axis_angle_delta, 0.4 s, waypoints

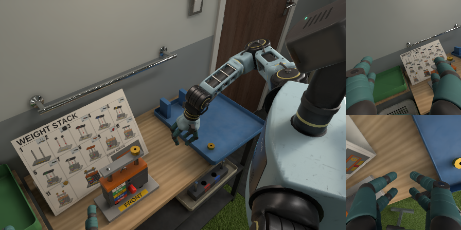R 377 -234 123, 21 2 -98, -84 -51 -19, 23, tips 18 -19 131, 19 20 131, -19 20 131, -19 -20 131. L 443 321 416, 77 -63 -7, -62 -72 -32, 112, tips 19 66 131, 19 -66 131, -19 -66 131, -19 66 131. Base. Camera 190 451 871, 24 -71 -66, -94 -34 3

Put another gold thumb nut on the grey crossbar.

right position: -10.8 -10.0 -6.5; rotation: -0.14 0.37 0.92 31.0; gripper: 2.3; index: 0.0 0.1 0.0; middle: 0.0 0.0 0.0; ring: 0.0 -0.1 0.0
left position: 0.0 0.0 0.0; rotation: 0.64 -0.42 0.64 0.1
base: 0.0 0.0 0.0
